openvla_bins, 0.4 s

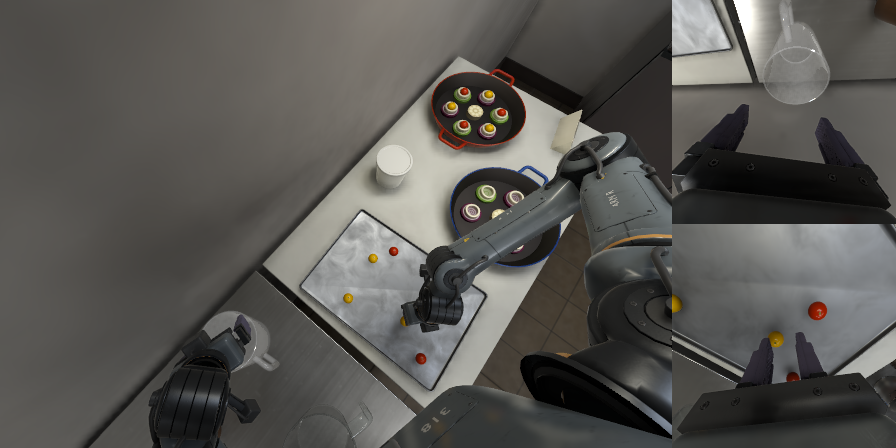R 206 237 792, 0 36 93, 98 -17 7, 34. L -219 215 561, -24 1 97, -82 54 -21, 94. Base. Head -35 69. Camera 1893, 0 -37 -93

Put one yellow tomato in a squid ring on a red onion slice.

118 141 133 128 128 128 91 128 128 128 128 128 128 255 128 128 128 128 128
